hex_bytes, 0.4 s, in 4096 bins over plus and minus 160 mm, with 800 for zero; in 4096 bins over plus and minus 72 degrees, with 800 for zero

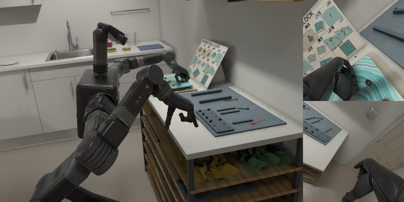R 77 459 940, 0 100 0, 100 0 9, 65, tips 15 -9 124, 15 99 126, 7 44 74, -10 40 66, -21 39 60. L 172 611 1908, 1 100 0, -97 1 -22, 2, tips 18 -34 106, 20 -57 107, 7 -45 63, -10 -43 55, -22 -42 50. Base. Camera 645, -3 36 93, 100 7 0

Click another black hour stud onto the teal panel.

8068037FF8008008005398008008008008008008008008008008008008008008008037F47DC800800800FFF800800800800800800800800800800800800800800800800800800
